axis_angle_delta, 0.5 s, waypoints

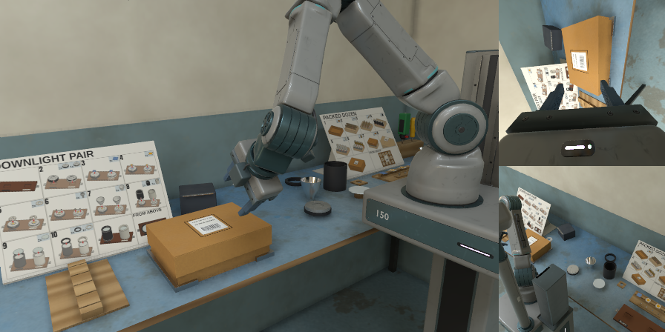R 487 -187 223, 0 -74 -67, -1 67 -74, 70. Base. Camera 825 393 469, -52 -81 -27, -84 55 -3

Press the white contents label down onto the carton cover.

position: 0.0 0.8 0.5; rotation: 0.84 0.54 -0.09 0.7
base: 0.0 0.0 0.0
